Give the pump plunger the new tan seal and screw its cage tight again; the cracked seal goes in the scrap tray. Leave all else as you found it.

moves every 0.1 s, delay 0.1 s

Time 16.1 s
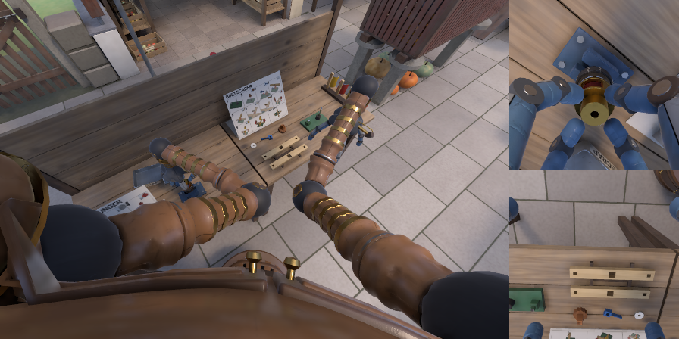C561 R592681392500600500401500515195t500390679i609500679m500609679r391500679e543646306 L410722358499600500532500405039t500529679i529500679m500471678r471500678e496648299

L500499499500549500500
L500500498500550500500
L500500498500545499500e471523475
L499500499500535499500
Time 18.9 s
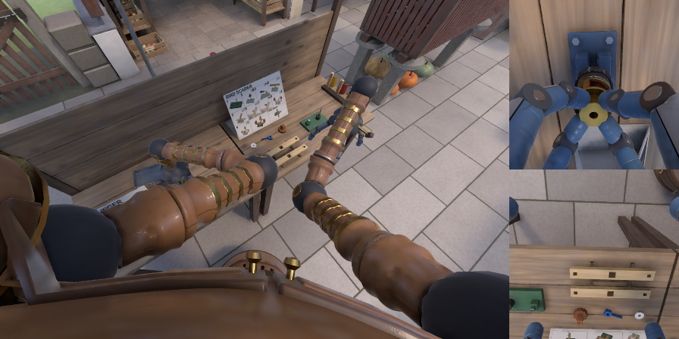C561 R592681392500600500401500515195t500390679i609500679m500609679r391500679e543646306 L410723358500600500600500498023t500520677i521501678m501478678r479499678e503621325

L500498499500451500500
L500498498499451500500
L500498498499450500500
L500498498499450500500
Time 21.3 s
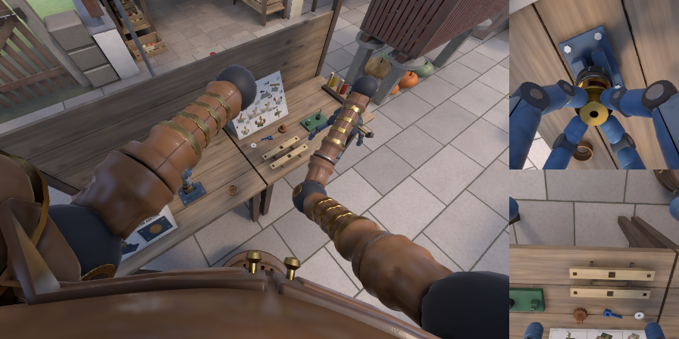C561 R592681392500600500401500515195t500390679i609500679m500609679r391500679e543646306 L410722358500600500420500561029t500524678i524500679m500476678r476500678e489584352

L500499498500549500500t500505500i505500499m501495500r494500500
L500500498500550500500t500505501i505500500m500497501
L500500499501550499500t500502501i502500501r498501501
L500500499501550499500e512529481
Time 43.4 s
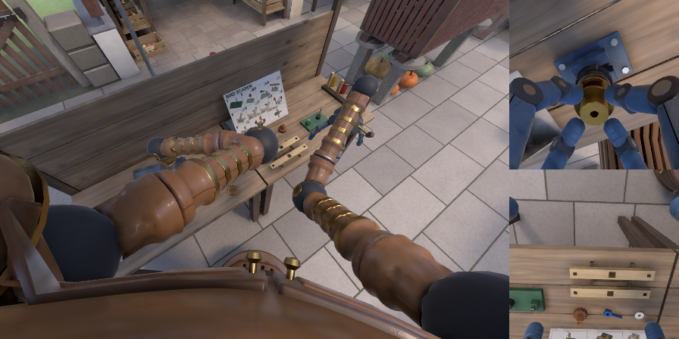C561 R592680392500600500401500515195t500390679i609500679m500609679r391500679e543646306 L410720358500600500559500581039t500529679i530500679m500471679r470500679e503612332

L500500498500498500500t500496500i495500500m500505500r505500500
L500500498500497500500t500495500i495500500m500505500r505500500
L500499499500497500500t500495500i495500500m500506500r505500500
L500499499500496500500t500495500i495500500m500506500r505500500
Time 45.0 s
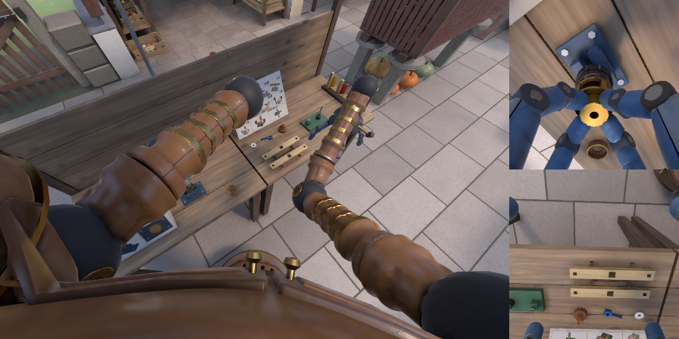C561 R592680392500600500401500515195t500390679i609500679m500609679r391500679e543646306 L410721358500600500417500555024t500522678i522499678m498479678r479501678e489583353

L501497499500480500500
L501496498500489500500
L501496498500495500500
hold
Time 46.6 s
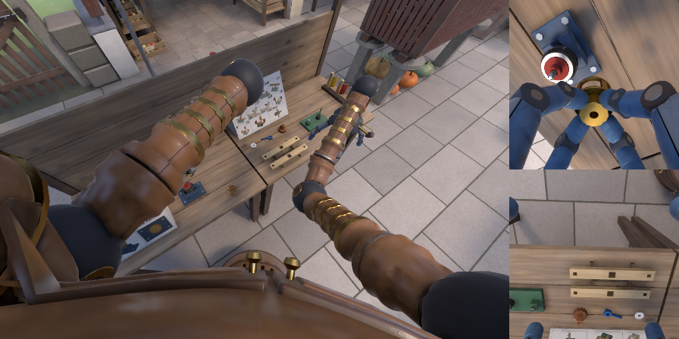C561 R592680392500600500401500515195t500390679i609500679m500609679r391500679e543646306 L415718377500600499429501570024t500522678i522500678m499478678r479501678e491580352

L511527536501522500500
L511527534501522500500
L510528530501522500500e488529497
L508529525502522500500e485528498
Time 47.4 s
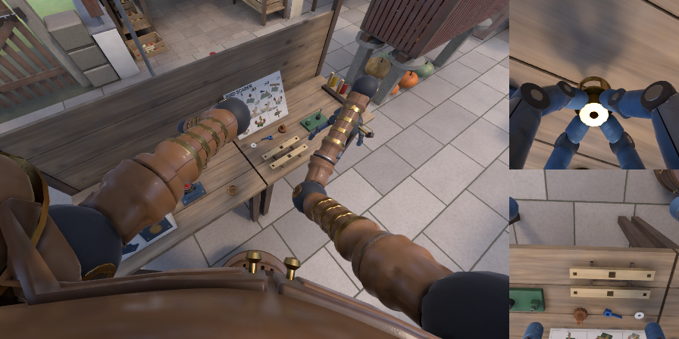C561 R592680391500600500401500515195t500390679i609500679m500609679r391500679e543646306 L422744398500600499479501598024t500522678i522500678m499478678r479501678e482604348

L500515498e489514499
L500510498e492510499
L500504499i464504475m505537474r536495474
hold
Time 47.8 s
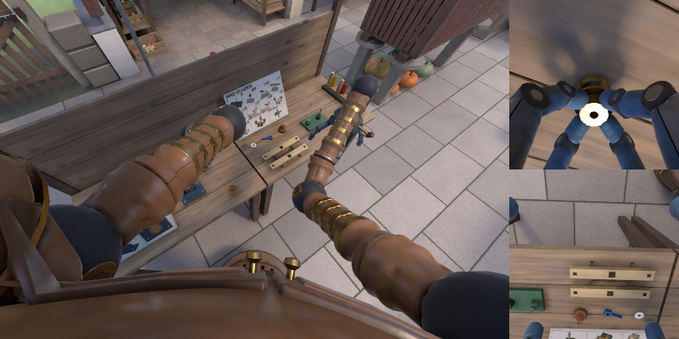C561 R592680391500600500401500515195t500390679i609500679m500609679r391500679e543646306 L422750399500600500479500598024t500522678i522500678m499478678r479500678e479608348

hold
hold
Lt500480489i471503483m503529482r528497482
Lt500493497i489501495m501511495r510499495
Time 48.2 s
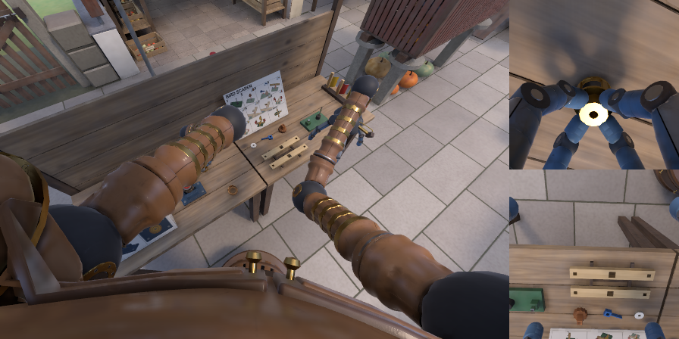C561 R592680391500600500401500515195t500390679i609500679m500609679r391500679e543646306 L422750398500600500479500598024t500522678i523500678m500478678r479500678e479608348

Lt500501500i500500499m500499500r499500500
Li501500500r499500500
Lt500501499i501500499m500499499r499500499
Lt500502499i501500499m500499499r499500499
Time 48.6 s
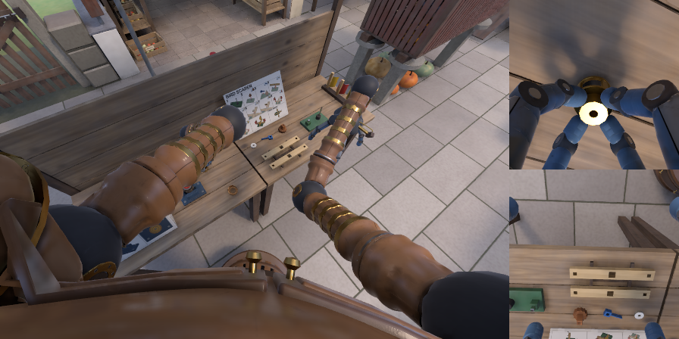C561 R592680391500600500401500515195t500390679i609500679m500609679r391500679e543646306 L422750398500600500479500598029t500524678i525500679m500476679r477500678e479608348

Lt500505499i505500499m500494499r494500499
Lt500512501i511500500m500487500r487500501
Lt500512501i512500500m500487500r486500501
Li509500501m500491501
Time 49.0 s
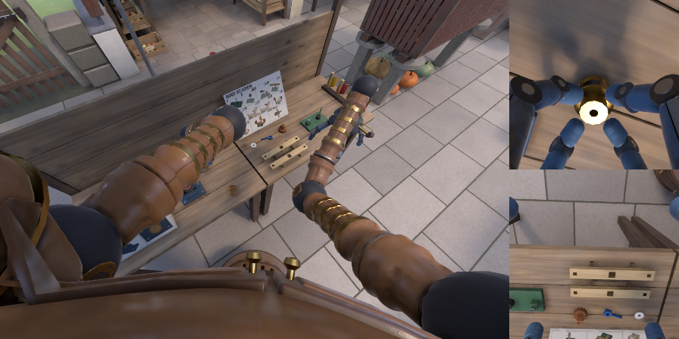C561 R592680391500600500401500515195t500390679i609500679m500609679r391500679e543646306 L422750399500600500479500598050t500535679i534500678m500466678r466500678e479608348

hold
hold
Lt500501500
L500493498e502502498
L500486498e507500497
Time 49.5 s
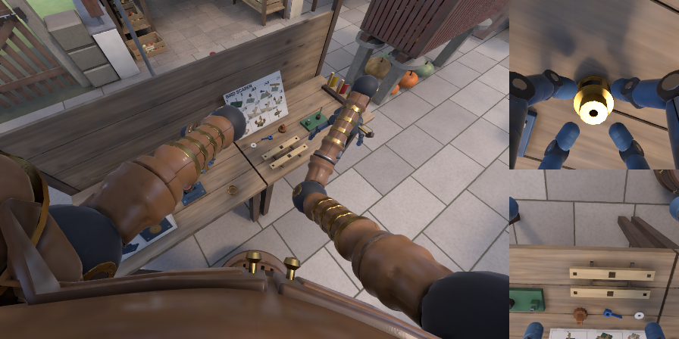C561 R592680391500600500401500515195t500390679i609500679m500609679r391500679e543646306 L422749398500600500479500598057t500539679i538500679m500462679r461500679e480607348

L500475497500503500500e514496496
L498465493500506500500
L497461486500507500500
L494462478500507500500
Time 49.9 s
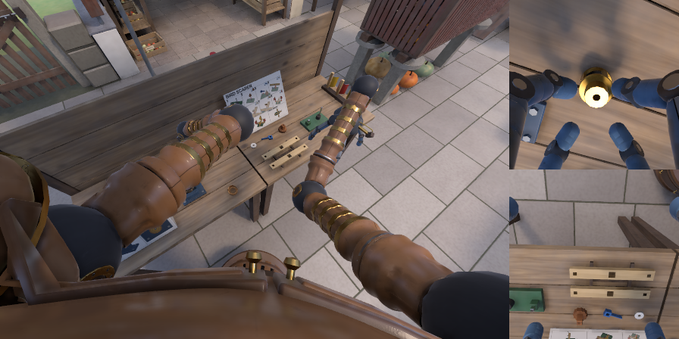C561 R592680391500600500401500515195t500390679i609500679m500609679r391500679e543646306 L421737396500600501484499599058t500539679i538500679m500462679r461500679e489601346

L491466469499508500500
L489470462499509500500e513484499
L487475458499508500500
L487480455499508499500
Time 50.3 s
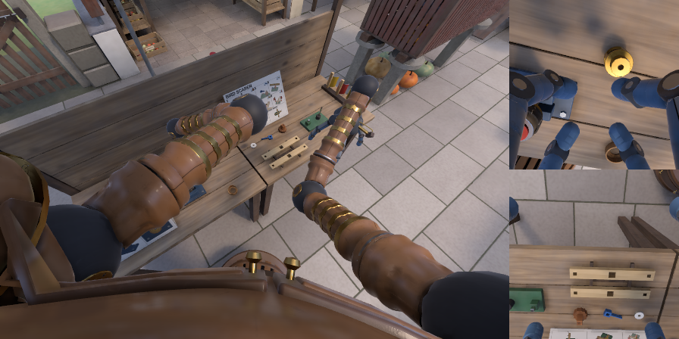C561 R592680391500600500401500515195t500390679i609500679m500609679r391500679e543646306 L417723383500600501497499600058t500539679i538500679m500462679r461500679e497594345

L487485454499508499500
L487490456499508500500
L488499462499508500500
L491508471499508500500
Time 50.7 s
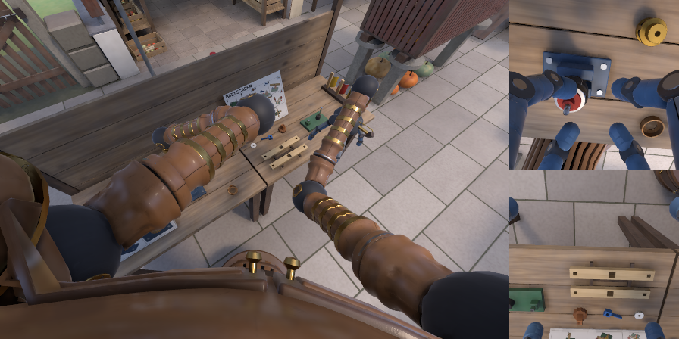C561 R592680392500600500401500515195t500390679i609500679m500609679r391500679e543646306 L412717364500600501509499600058t500539679i538500679m500462679r461500679e500596343

L495519483499506500500e494516497
L498527493
L500528498500501500500
L500524499
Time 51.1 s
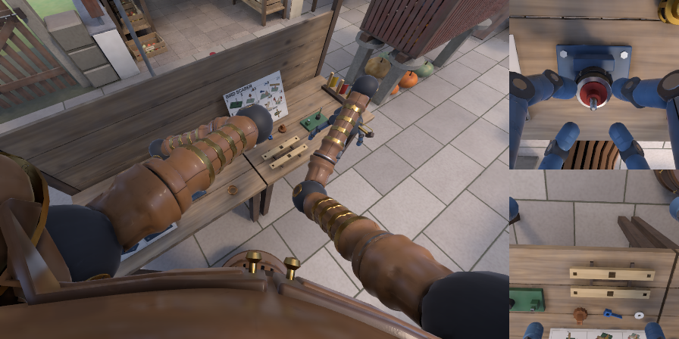C561 R592680392500600500401500515195t500390679i609500679m500609679r391500679e543646306 L410727358500600500516500599058t500539679i538500679m500462679r461500679e497604341

L501517498
L500511498
hold
L500500499
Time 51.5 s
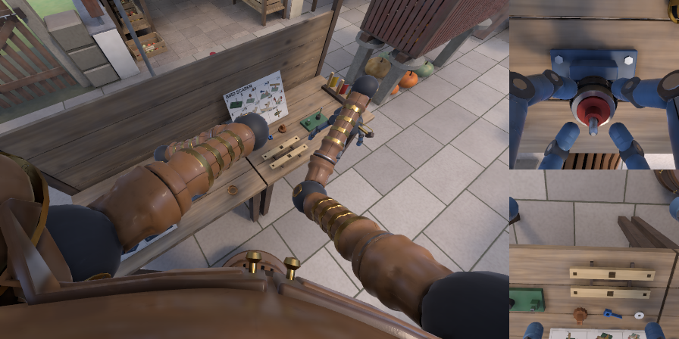C561 R592680392500600500401500515195t500390679i609500679m500609679r391500679e543646306 L410734358500600500517500599058t500539679i538500679m500462679r461500679e496607340

hold
hold
Lt500496500i495500500m500505500r504500500
L500500499
Lt500496500i495500500m500505500r504500500
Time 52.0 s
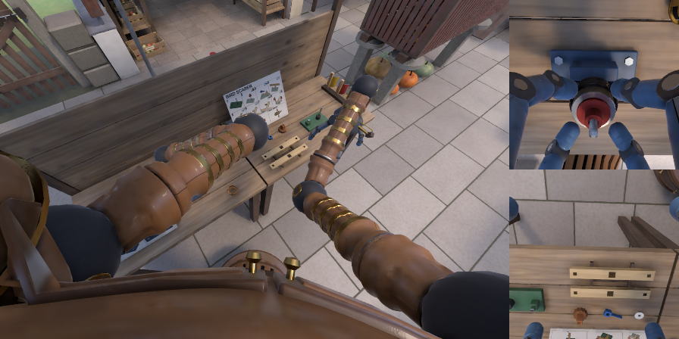C561 R592680392500600500401500515195t500390679i609500679m500609679r391500679e543646306 L410734358500600500517500599051t500536679i535500679m500465679r464500679e496608340

Lt500496500i494500500m500506500r504500500
L500499499t500496500i499500500m500505500r504500500
Lt500496500m500501499r504500500
Lt500501500m500500499r505500500
Lt500497498i492500497m500507497r504500498
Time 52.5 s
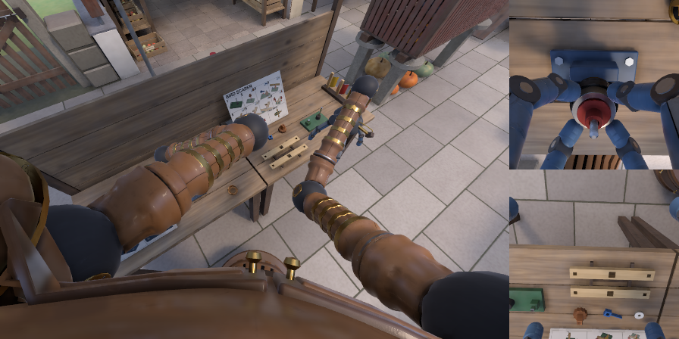C561 R592680392500600500401500515195t500390679i609500679m500609679r391500679e543646306 L410734358500600500517500599047t500533679i534500680m500467679r468500679e496608340

Lt500493497i487500495m500513495r508500496
Lt500490496i483500493m500517493r512500494
L500498499
L500495499m501515494
L500492499
L500489499
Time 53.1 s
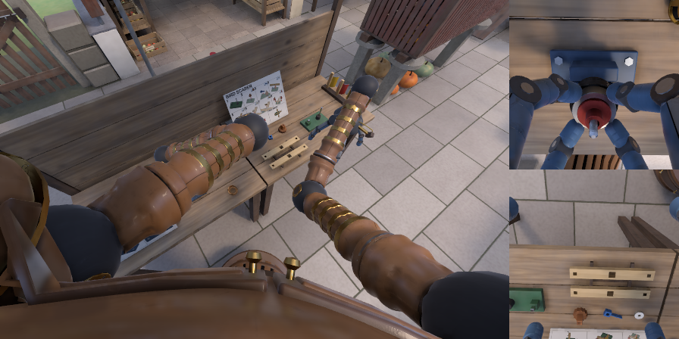C561 R592680392500600500401500515195t500390679i609500679m500609679r391500679e543646306 L410733358500600500517500599043t500532679i532500679m499469679r469500678e496607340

L500490499
L500494499
hold
hold
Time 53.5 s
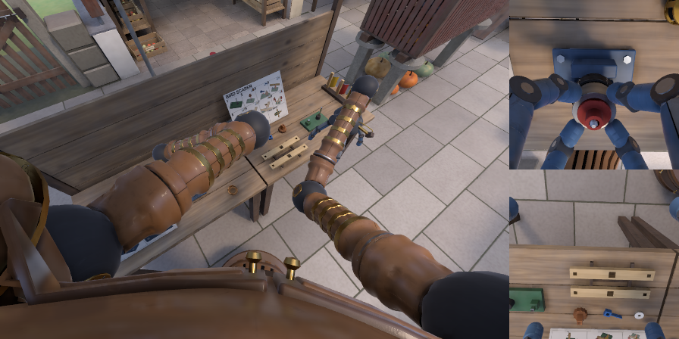C561 R592680392500600500401500515195t500390679i609500679m500609679r391500679e543646306 L410730358500600500517500599043t500532679i532500679m499469679r469500678e497605340

hold
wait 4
L500493498t500488494i481500491m502519491r517499492
L500486498t500487494i480500491r518499491
L500477499m502520491
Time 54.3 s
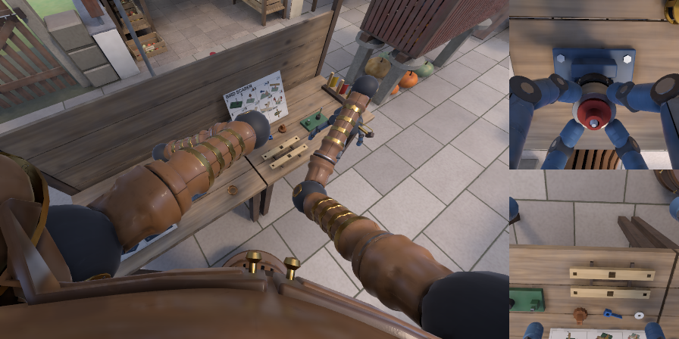C561 R592680392500600500401500515195t500390679i609500679m500609679r391500679e543646306 L410729358500600500517500599043t500532678i532501679m500469679r469500678e498604341

L500471499r517500492
L499471502
L496476505i479499490
L490488514
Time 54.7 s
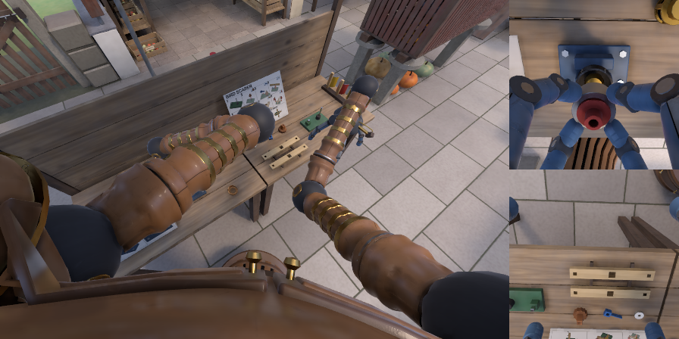C561 R592680392500600500401500515195t500390679i609500679m500609679r391500679e543646306 L409717359500600500517500599043t500532678i532501679m500469679r470500678e499597342

L483501523
L479512529
L477519533e467511513
L478523534
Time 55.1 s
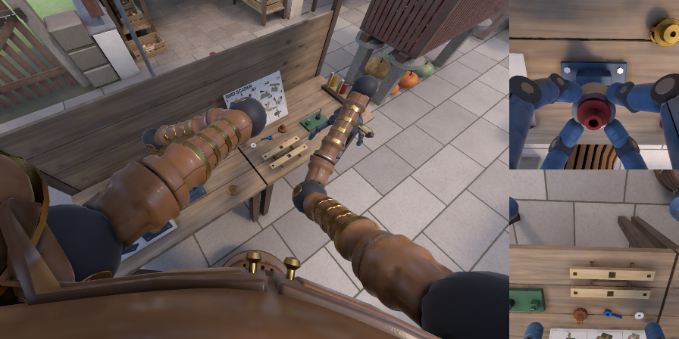C561 R592680392500600500401500515195t500390679i609500679m500609679r391500679e543646306 L402720370500600499517501599043t500532678i532501679m500469679r470500678e488600348

L478525533
L480526530
R501499498 L481527528
L484528524
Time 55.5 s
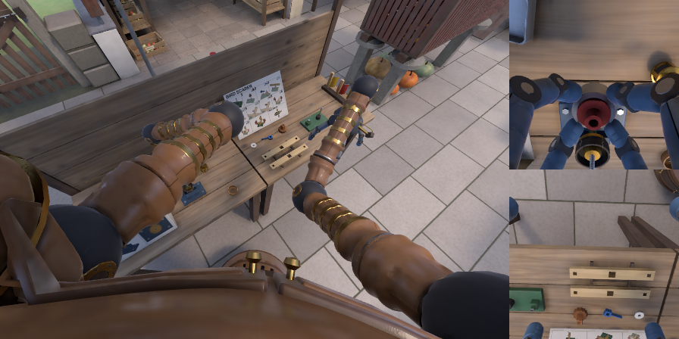C561 R592680391500600500401500515195t500390679i609500679m500609679r391500679e543646306 L392732384500600499517501599043t500532678i532501679m500469679r470500678e472609350

L487528520
L492529514e471518498
L496529507e476517496
L499525502e482517494
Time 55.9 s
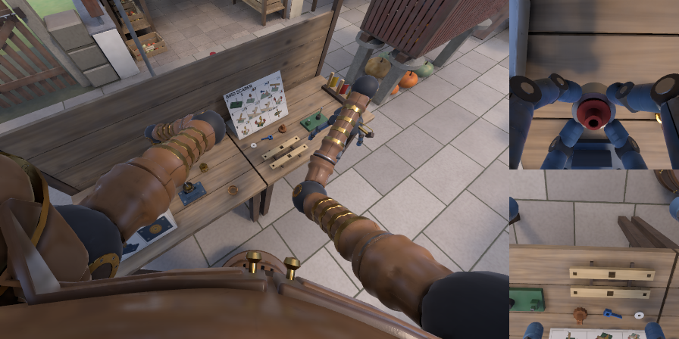C561 R592680391500600500401500515195t500390679i609500679m500609679r391500679e544646306 L387746392500600499517501599043t500532678i532501679m500469679r470500678e460617349

L501521499e486515494
L502514499
L501508498
L501503499i479498490r517501492
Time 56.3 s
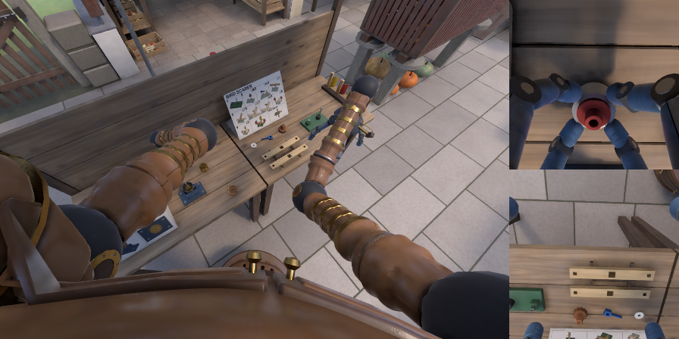C561 R592680391500600500401500515195t500390679i609500679m500609679r391500679e544646306 L386755393500600499517501599043t500532678i532501679m500469679r470500678e456621347

hold
hold
Lt500490496i484499493m501515494r513501494
Lt500497499i494500498m500505498r504500498
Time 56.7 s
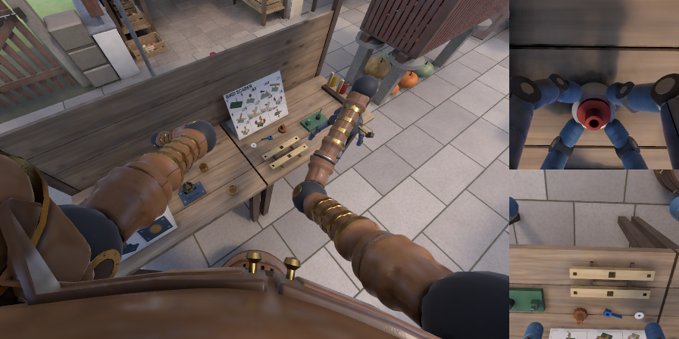C561 R592680392500600500401500515195t500390679i609500679m500609679r391500679e543646306 L386755393500600500517500599043t500532678i532500679m500469679r469500678e456621347

Lt500501500i501500500m500499500r499500500
Lt500501500i501500500m500499500r499500500
Lt500502500i502500500m500498500r499500500
Lt500502500i502500500m500498500r498500500
Lt500506500i506500500m500493500r494500500
Lt500510500i510500500m500488500r489500500
L501499499t500508500
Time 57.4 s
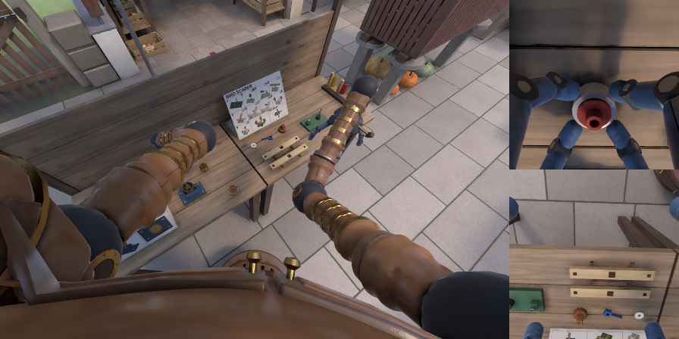C561 R592680392500600500401500515195t500390679i609500679m500609679r391500679e544646306 L386755393500600500517500599055t500538679i537501679m500464679r464500678e456621347

hold
hold
hold
L501497498r499500500
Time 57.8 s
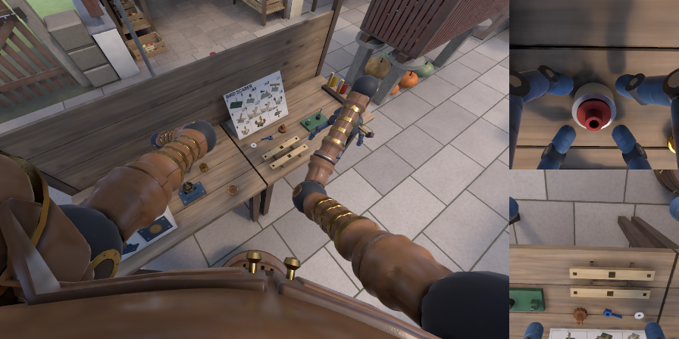C561 R592680392500600500401500515195t500390679i609500679m500609679r391500679e543646306 L386756393500600500517500599070t500544679i544501679m500455679r456500679e456621347

L501492498
L501484499
L502472498
L504463493e519480508
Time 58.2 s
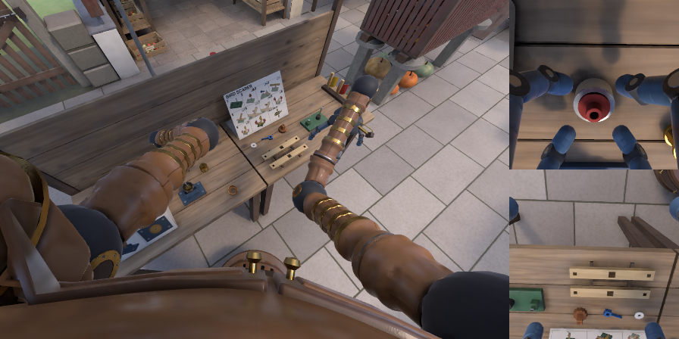C561 R592680391500600500401500515195t500390679i609500679m500609679r391500679e544646306 L387749393500600500517500599070t500544679i545501679m500455679r455500679e460618348

L511462483e528477507
L518464474
L522467466
L525471462
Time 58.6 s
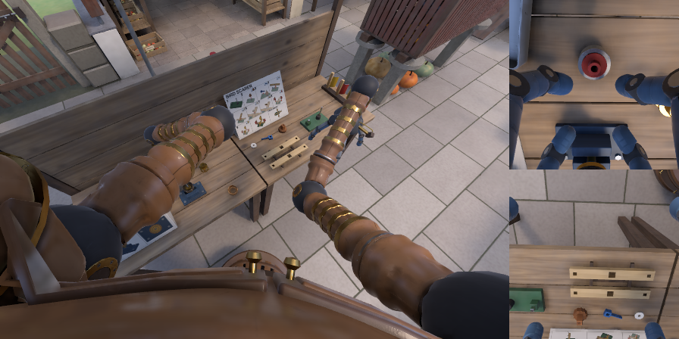C561 R592680391500600500401500515195t500390679i609500679m500609679r391500679e543646306 L393733383500600501517499599070t500544679i545501679m500455679r455500679e476608349

L526474460
L527477459e535484491
L526481460
L523486464
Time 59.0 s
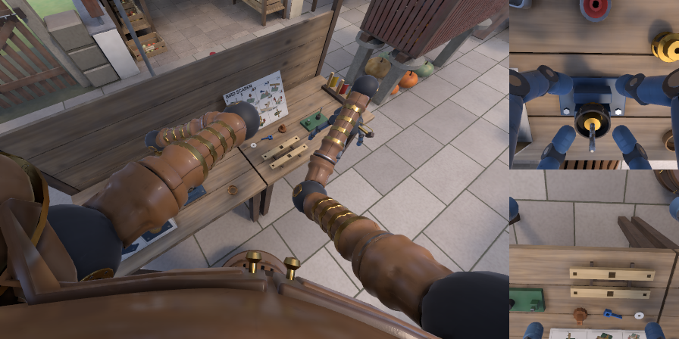C561 R592680392500600500401500515195t500390679i609500679m500609679r391500679e543646306 L405723366500600501517499599070t500544679i545501679m500455679r455500679e493601345

L517495473
L510505483
L504517491
L501527497
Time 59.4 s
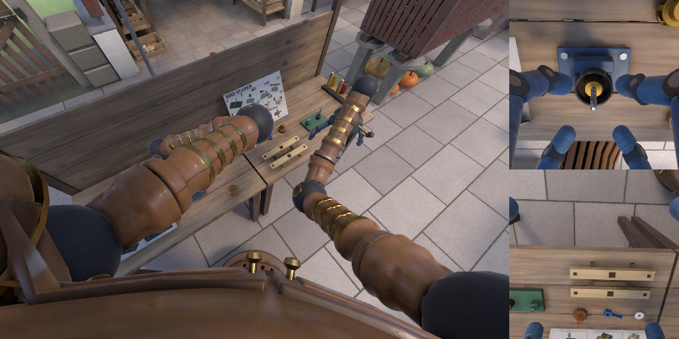C561 R592680392500600500401500515195t500390679i609500679m500609679r391500679e543646306 L410725358500600500517500599070t500544679i545501679m500455679r455500679e498602341

L500530499
L500528499
L500520498
L500511498
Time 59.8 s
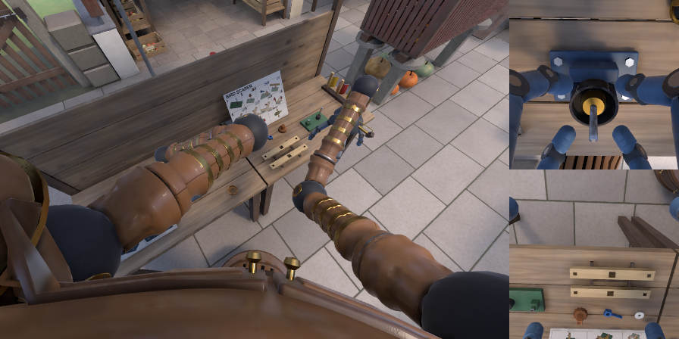C561 R592680392500600500401500515195t500390679i609500679m500609679r391500679e543646306 L410737358500600500517500599070t500544679i545501679m500455679r455500679e495609340

L501504499
L501501499
hold
hold
Lt500497500i496499499m500504499r502500500
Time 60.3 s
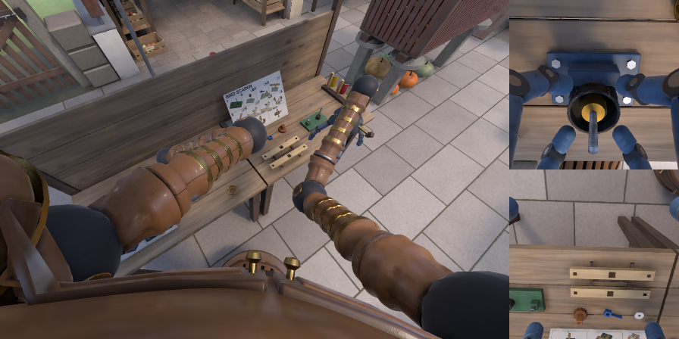C561 R592680392500600500401500515195t500390679i609500679m500609679r391500679e543646306 L410738358500600500517500599070t500544679i545501679m500455679r455500679e495610339

Lt500495500i494499499m500506499r504500500
L499499499t500495500i494500500m500506500r504500500
Lt500495500i495500500m500505500r504500500
L500499499t500495500i495500500m500505500r504500500
Lt500495500i495500500m500505500r504500500
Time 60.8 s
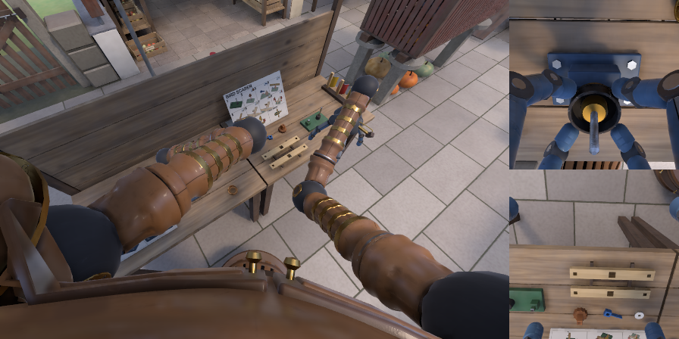C561 R592680392500600500401500515195t500390679i609500679m500609679r391500679e543646306 L410738358500600500517500599057t500538679i538500679m500462679r460500679e494610339

Lt500499500i498500500m501500500r504500500
Lt500501500i500500499r504500501
Lt500497499i496500499m500504499r502500500
Lt500493497i490500496m500510496r506500497
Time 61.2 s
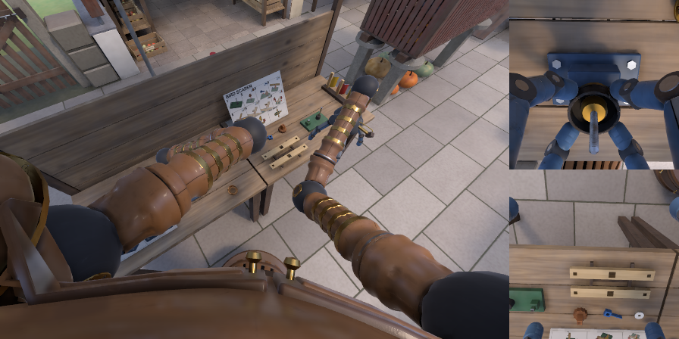C561 R592680392500600500401500515195t500390679i609500679m500609679r391500679e543646306 L410738358500600500517500599055t500537679i537500679m500462679r463500680e495610339

Lt500489496i485500495m499515495r511500495
L500499499t500489496i485500494m500515494r512500494
L500498499r512500495
L501492499
